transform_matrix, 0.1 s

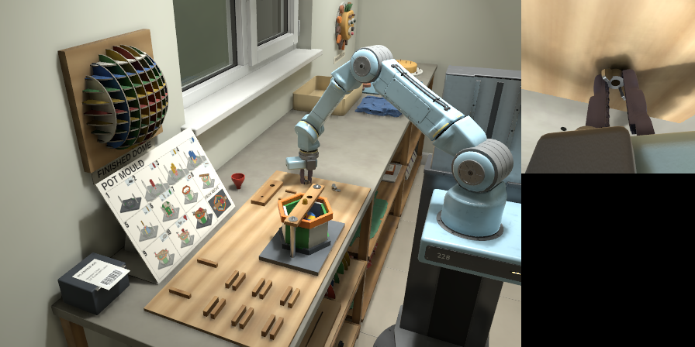R -136 -529 24, 0 0 -100, 54 -84 0, 15. Base. Camera 1232 -65 784, -80 -38 -45, -42 91 -2
matrix: 0.841 0.541 0.001 -0.136 0.541 -0.841 0.003 -0.529 0.003 -0.002 -1.000 0.024; gripper: 0.015
base: 0.000 0.000 0.000

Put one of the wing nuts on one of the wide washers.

matrix: 0.839 0.545 0.001 -0.135 0.545 -0.839 0.003 -0.528 0.003 -0.002 -1.000 0.027; gripper: 0.000
